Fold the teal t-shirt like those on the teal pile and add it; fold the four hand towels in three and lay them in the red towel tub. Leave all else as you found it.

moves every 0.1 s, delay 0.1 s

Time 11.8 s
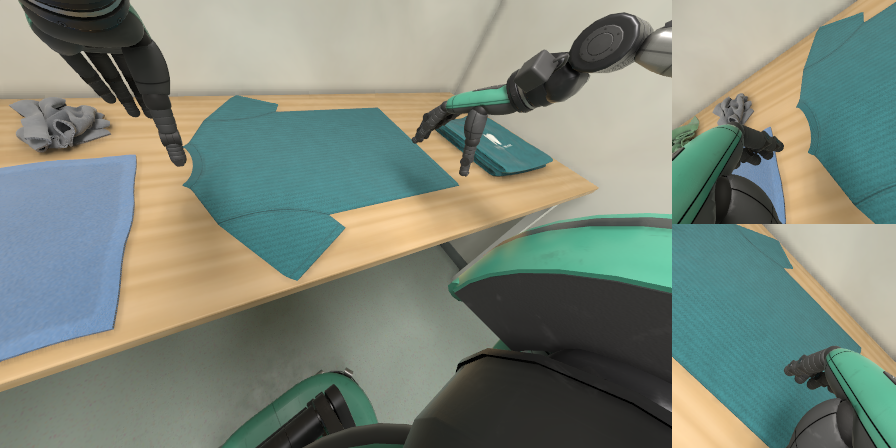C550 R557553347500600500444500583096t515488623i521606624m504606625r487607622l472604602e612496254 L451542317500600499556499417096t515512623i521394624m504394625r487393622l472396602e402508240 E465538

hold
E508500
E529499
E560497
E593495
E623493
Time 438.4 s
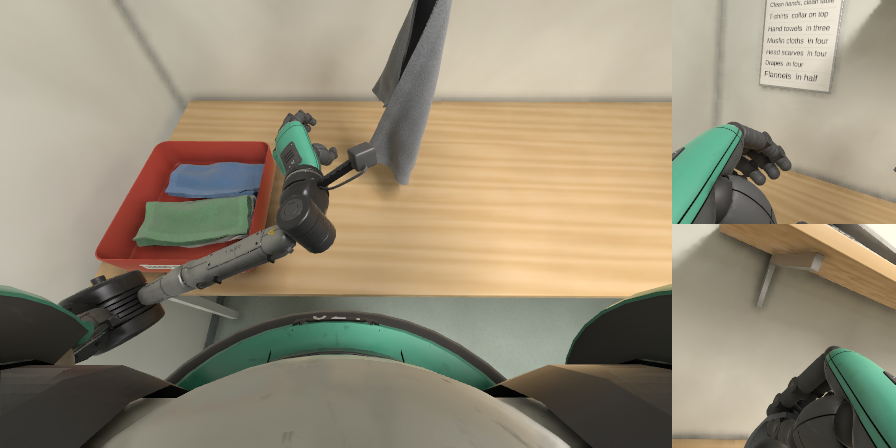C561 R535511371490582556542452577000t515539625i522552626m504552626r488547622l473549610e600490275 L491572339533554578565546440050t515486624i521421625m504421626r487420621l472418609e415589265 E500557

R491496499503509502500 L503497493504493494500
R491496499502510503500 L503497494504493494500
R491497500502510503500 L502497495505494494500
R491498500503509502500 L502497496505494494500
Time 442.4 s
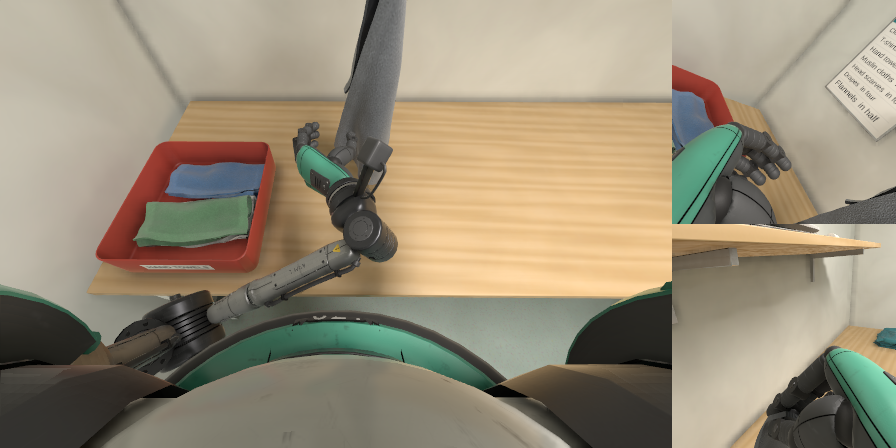C561 R521508372501567574593471524000t514539625i522552626m503552626r488547622l473549610e571484290 L497567335526517595597501474050t515486624i521421625m504421626r487420621l472418609e438597259 E500557

hold
hold
hold
hold
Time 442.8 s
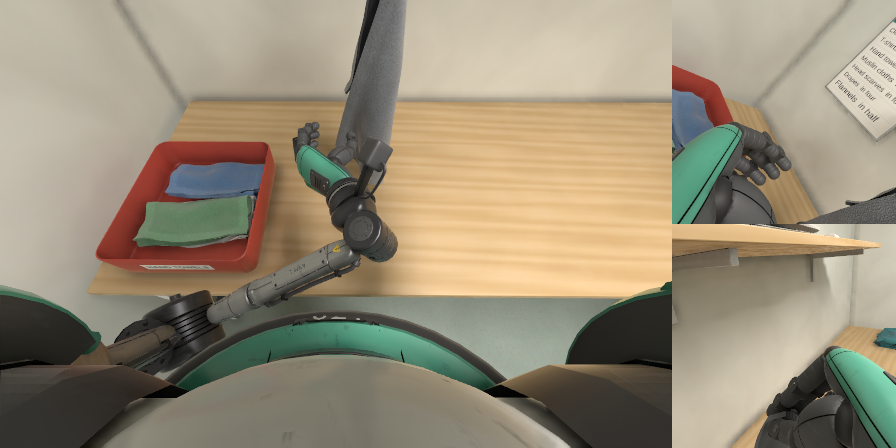C561 R521508372501567574593471524000t514539625i522552626m503552626r488547622l473549610e571484290 L497567335526517595597501474050t515486624i521421625m504421626r487420621l472418609e438597259 E500557

hold
hold
hold
hold
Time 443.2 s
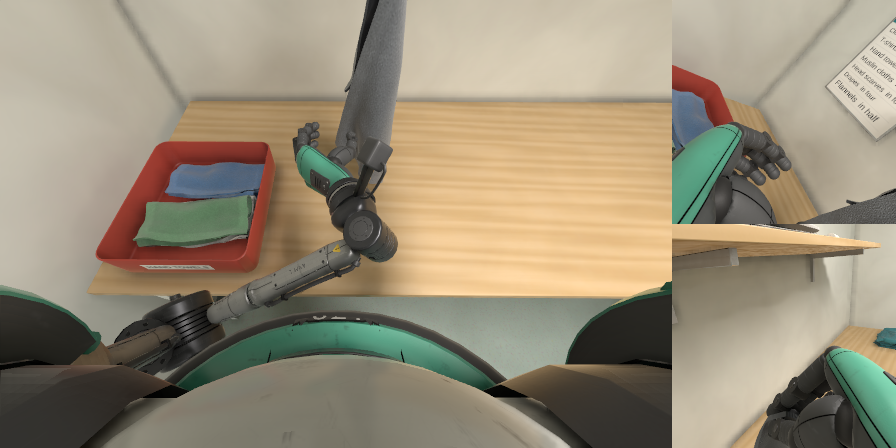C561 R521508372501567574593471524000t514539625i522552626m503552626r488547622l473549610e571484290 L497567335526517595597501474050t515486624i521421625m504421626r487420621l472418609e438597259 E500557

hold
hold
hold
hold
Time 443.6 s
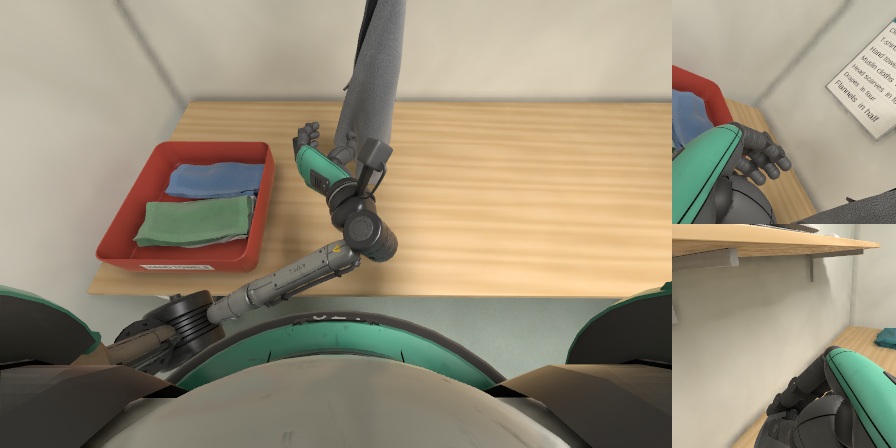C561 R521508372501567574593471524000t514539625i522552626m503552626r488547622l473549610e571484290 L497567335526517595597501474050t515486624i521421625m504421626r487420621l472418609e438597259 E500557

hold
hold
hold
hold
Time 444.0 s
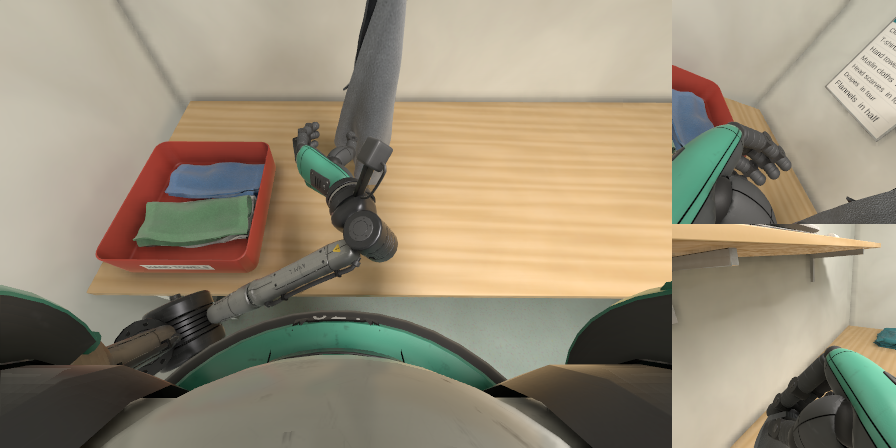C561 R521508372501567574593471524000t514539625i522552626m503552626r488547622l473549610e571484290 L497567335526517595597501474050t515486624i521421625m504421626r487420621l472418609e438597259 E500557

hold
hold
hold
hold
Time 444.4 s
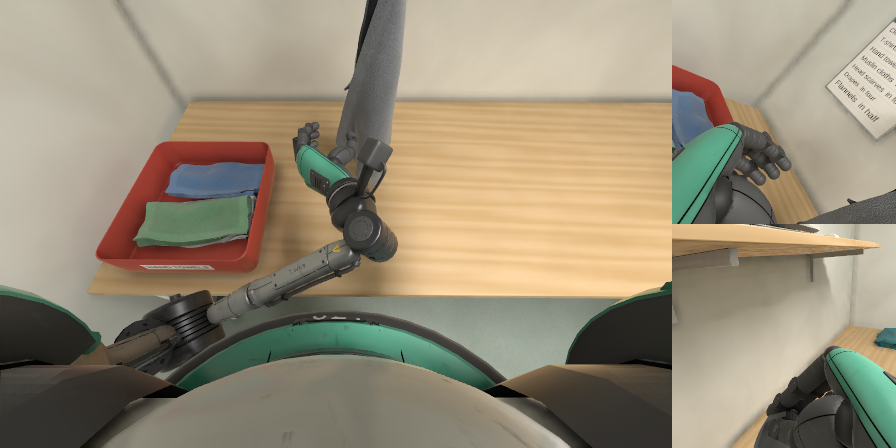C561 R521508372501567574593471524000t514539625i522552626m503552626r488547622l473549610e571484290 L497567335526517595597501474050t515486624i521421625m504421626r487420621l472418609e438597259 E500557

hold
hold
hold
hold
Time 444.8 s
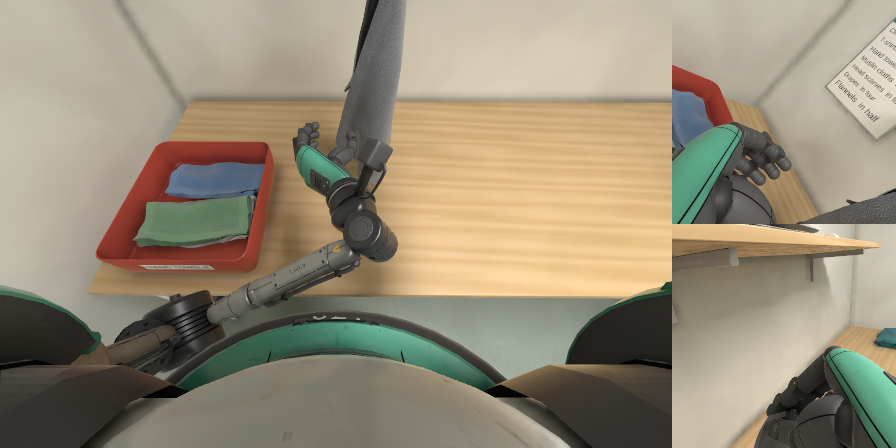C561 R521508372501567574593471524000t514539625i522552626m503552626r488547622l473549610e571484290 L497567335526517595597501474050t515486624i521421625m504421626r487420621l472418609e438597259 E500557

hold
hold
hold
hold
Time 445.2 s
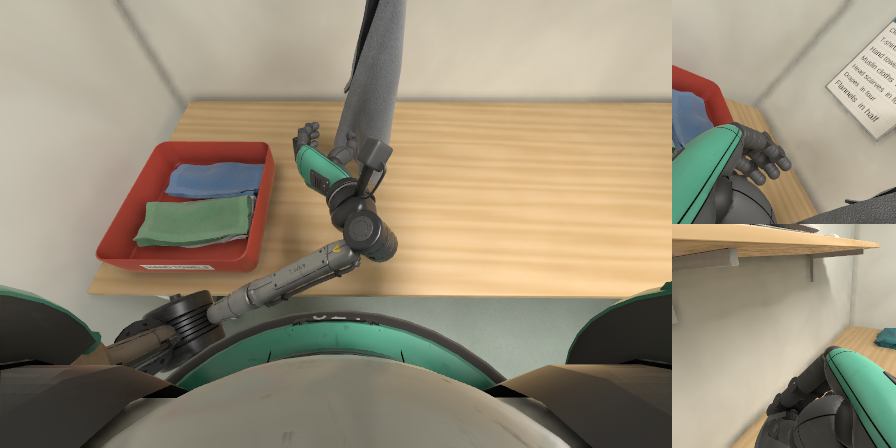C561 R521508372501567574593471524000t514539625i522552626m503552626r488547622l473549610e571484290 L497567335526517595597501474050t515486624i521421625m504421626r487420621l472418609e438597259 E500557

hold
L499500502500501499500
L497500504500503499500
L493500507501506500500
L490500510501508500500
L488500514501511500500
